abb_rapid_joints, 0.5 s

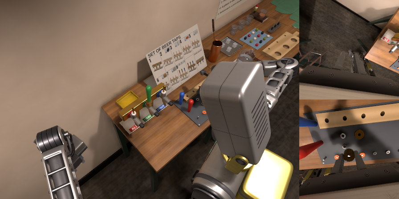R joints 86 101 -105 128 -101 75 -145, 267 -405 79, 1 0 -100, -12 -99 0, 32. L joints 135 49 -121 84 -63 99 -151, 460 315 353, 0 0 -100, 0 -100 0, 26. Torso joints 473. Base. Camera 119 333 1052, 35 -45 -82, -81 -59 -3
T_ROB_R: MoveAbsJ [86.2,100.9,-104.8,127.8,-101.3,74.8,-145.0], vmax, fine, tool0;
T_ROB_R: g_MoveTo 31.7;
T_ROB_L: MoveAbsJ [135.4,49.2,-120.7,83.8,-62.8,98.7,-151.1], vmax, fine, tool0;
T_ROB_L: g_MoveTo 26.2;
Set_torso [472.5];
Set_base [0.0,0.0,0.0];

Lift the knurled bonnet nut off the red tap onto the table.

T_ROB_R: MoveAbsJ [80.2,100.3,-110.7,118.7,-104.5,62.5,-144.8], vmax, fine, tool0;
T_ROB_R: g_MoveTo 21.6;
